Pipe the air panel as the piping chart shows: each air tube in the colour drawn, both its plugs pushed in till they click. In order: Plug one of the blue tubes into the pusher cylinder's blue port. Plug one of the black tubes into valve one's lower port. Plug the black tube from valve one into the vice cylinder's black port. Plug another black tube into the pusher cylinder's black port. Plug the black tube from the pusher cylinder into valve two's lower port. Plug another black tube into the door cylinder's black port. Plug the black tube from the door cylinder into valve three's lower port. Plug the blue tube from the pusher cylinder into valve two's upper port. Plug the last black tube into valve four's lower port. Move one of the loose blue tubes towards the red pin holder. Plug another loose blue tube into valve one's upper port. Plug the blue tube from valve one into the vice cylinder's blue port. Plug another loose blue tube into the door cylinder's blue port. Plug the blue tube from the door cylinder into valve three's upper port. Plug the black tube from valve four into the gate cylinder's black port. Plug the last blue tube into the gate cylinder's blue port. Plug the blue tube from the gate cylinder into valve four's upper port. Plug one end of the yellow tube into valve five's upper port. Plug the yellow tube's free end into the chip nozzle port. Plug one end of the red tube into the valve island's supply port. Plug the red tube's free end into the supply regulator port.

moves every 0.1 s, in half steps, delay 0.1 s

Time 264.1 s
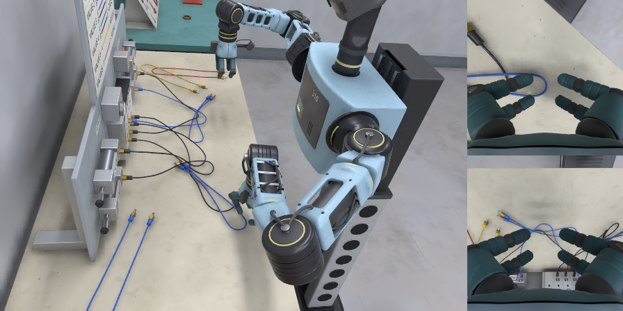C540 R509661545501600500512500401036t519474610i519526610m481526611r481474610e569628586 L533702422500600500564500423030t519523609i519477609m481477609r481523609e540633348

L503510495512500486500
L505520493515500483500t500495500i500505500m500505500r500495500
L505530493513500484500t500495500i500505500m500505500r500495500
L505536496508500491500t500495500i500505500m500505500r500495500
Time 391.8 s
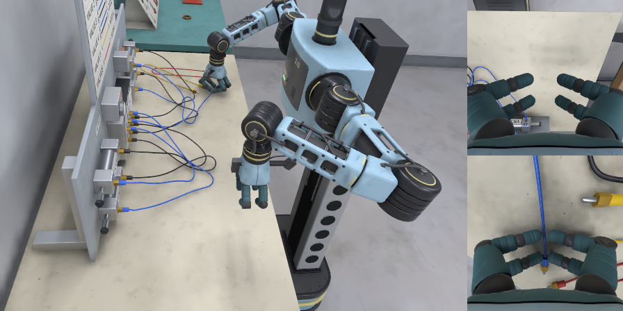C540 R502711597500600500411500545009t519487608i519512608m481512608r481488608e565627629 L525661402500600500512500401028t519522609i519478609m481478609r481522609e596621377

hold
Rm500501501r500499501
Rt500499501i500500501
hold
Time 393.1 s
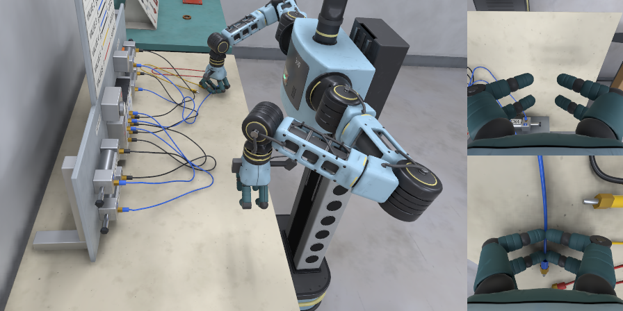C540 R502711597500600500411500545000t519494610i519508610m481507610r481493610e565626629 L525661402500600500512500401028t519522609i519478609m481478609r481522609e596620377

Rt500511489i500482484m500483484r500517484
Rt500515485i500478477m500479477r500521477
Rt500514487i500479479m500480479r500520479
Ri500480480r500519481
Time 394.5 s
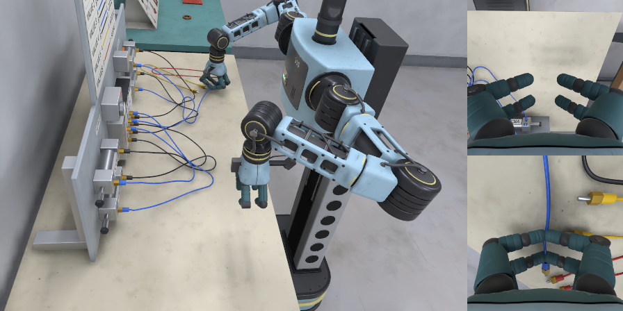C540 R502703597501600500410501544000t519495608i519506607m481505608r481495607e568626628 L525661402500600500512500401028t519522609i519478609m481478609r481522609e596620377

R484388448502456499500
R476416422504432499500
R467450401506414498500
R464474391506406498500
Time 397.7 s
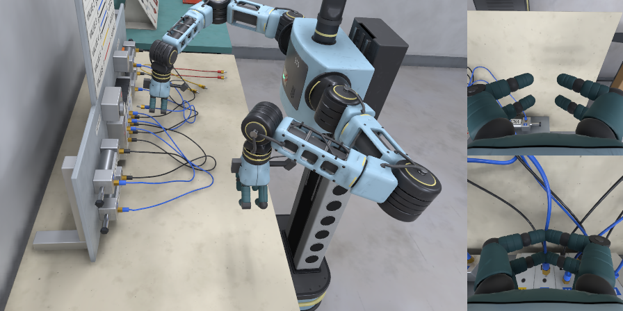C540 R454690522489599499512500401000t519495608i519506607m481505608r481495607e499618587 L525661402500600500512500401028t519522609i519478609m481478609r481522609e596621377

hold
hold
hold
hold
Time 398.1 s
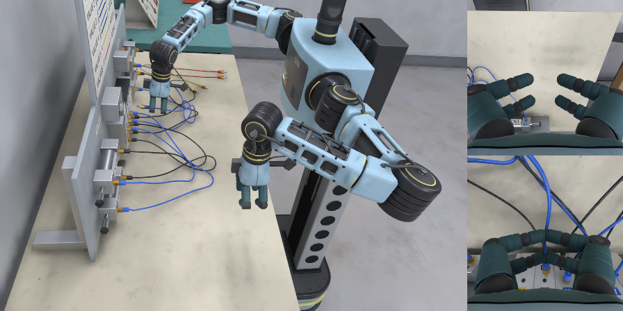C540 R454690522489599499512500401000t519495608i519506607m481505608r481495607e499618587 L525661402500600500512500401028t519522609i519478609m481478609r481522609e596621377

hold
hold
hold
hold
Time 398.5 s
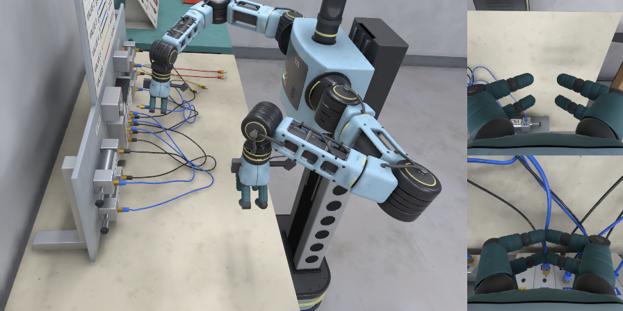C540 R454690522489599499512500401000t519495608i519506607m481505608r481495607e499618587 L525661402500600500512500401028t519522609i519478609m481478609r481522609e596621377

R494496505501500494500
R485494504501500489500
R477494503501500489500
R477498500
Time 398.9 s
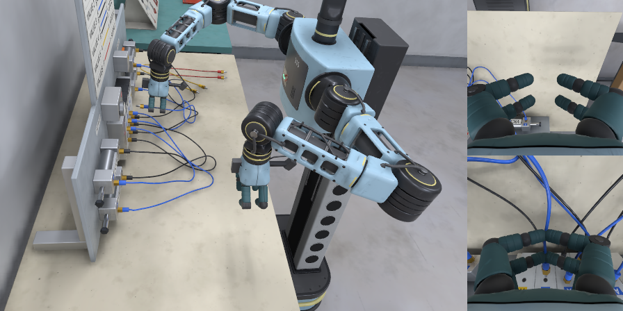C540 R453689523493600499512500401000t519495608i519506607m481505608r481495607e498618585 L525661402500600500512500401028t519522609i519478609m481478609r481522609e596621377

R479500499
R482500499
R483498501
R484498500
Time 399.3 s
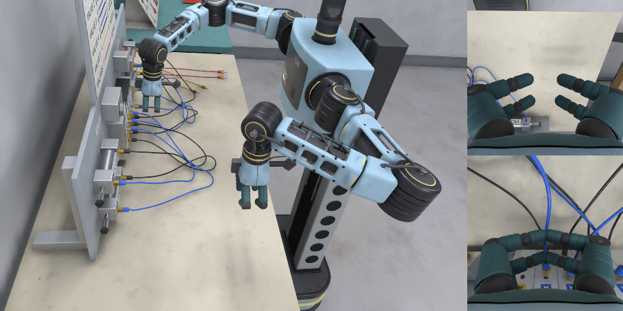C540 R449689523495600499512500401000t519495608i519506607m481505608r481495607e497619583 L525661402500600500512500401028t519522609i519478609m481478609r481522609e596621377

hold
R493498501t500512490i500482483m500483483r500517483
Rt500514488i500480481m500481481r500519481
Ri500480480m500481480
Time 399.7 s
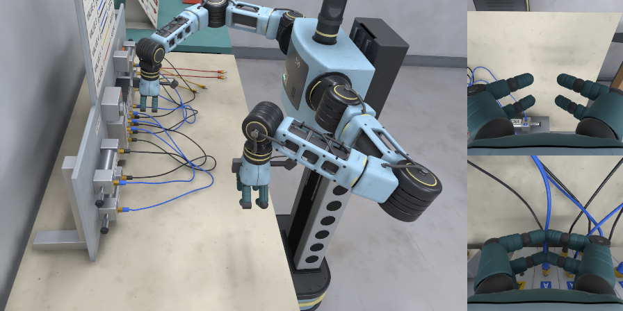C540 R447689522494600499513500401000t519495608i519506608m481505608r481495607e497619582 L525661402500600500512500401028t519522609i519478609m481478609r481522609e596621377

hold
hold
R491498502
R483498498
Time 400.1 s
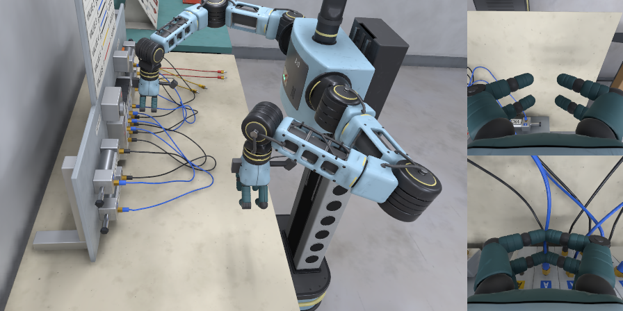C540 R447689522494600499513500401000t519495608i519506608m481505608r481495607e497619582 L525661402500600500512500401028t519522609i519478609m481478609r481522609e596621377

R478498498
R475500497
R474500500
R477502500
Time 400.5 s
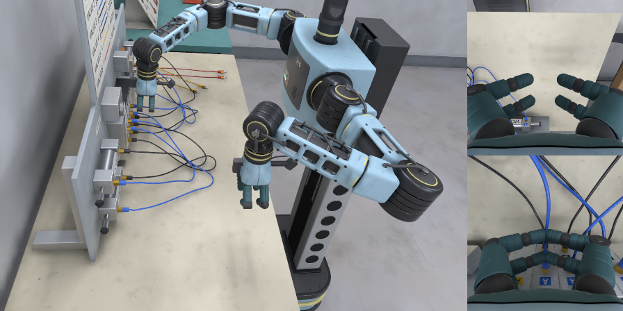C540 R445689522494600499513500401000t519495608i519506608m481505608r481495607e496620580 L526661402500600500512500401028t519522609i519478609m481478609r481522609e596620377

hold
R480502501
R488502502
R497502503
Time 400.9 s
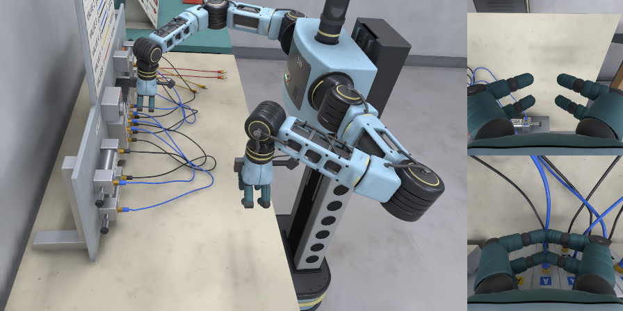C540 R445689522493600499513500401000t519495608i519506608m481505608r481495607e496620579 L526661402500600500512500401028t519522609i519478609m481478609r481522609e596621377

R505502503
R512502503
R512500503
hold
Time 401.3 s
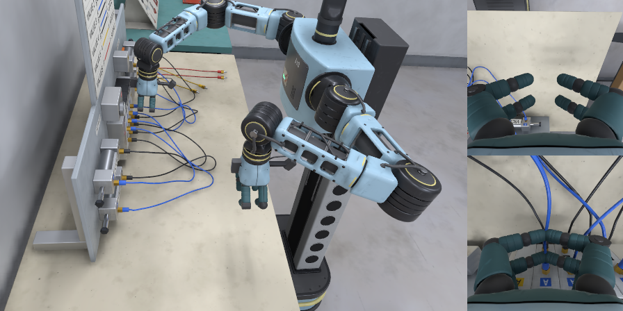C540 R446689522494600499512500401000t519495608i519506608m481505608r481495607e496620581 L525661402500600500512500401028t519522609i519478609m481478609r481522609e596620377

hold
hold
hold
R501500502t500513488m500482481
R498498501t500506493i500488488m500489488r500511488
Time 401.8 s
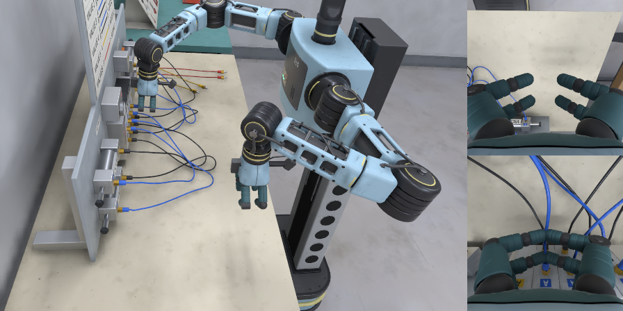C540 R446689522494600499512500401000t519495608i519506608m481505608r481495608e496620581 L525661402500600500512500401028t519522609i519478609m481478609r481522609e596621377

R501490502t500491500i500505499m500506499r500494499
R510478502t500484502i500518502m500519502r500481502
R529460507499500498500t500480503i500522503m500522503r500479503e508474519
R551448516500500497500i500517503m500518503r500483503
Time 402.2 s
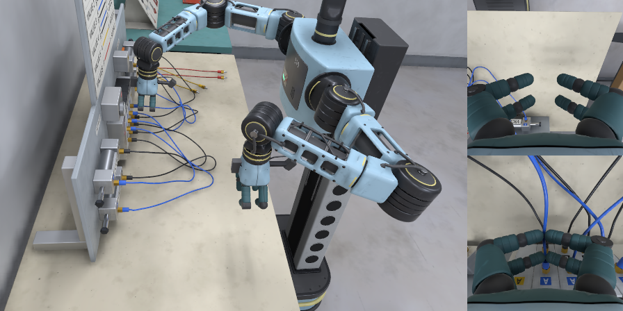C540 R446687522494600499512500401015t519484609i519515608m481515609r481485608e497618582 L525661402500600500512500401028t519522609i519478609m481478609r481522609e596621377

R585450529501502494500t500493501i500508501m500508501r500492501
R609458543502506493500m500502500r500498500
R616470558501526492500
R606478571500550490500
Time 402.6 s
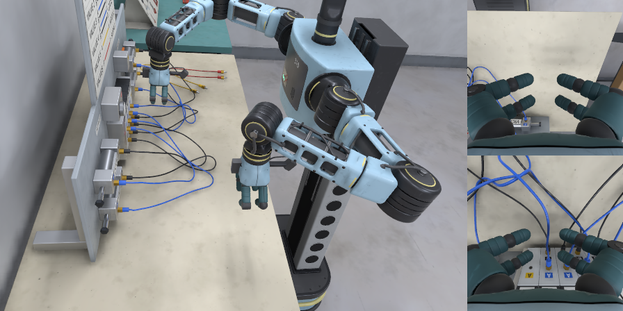C540 R461679527496600500510500401036t519474610i519526610m481526610r481474610e503614595 L525661402500600500512500401028t519522609i519478609m481478609r481522609e596621377

R578488575498576491500e554492574
R550492575499594493500
R525498572499604496500
R511498571500608497500
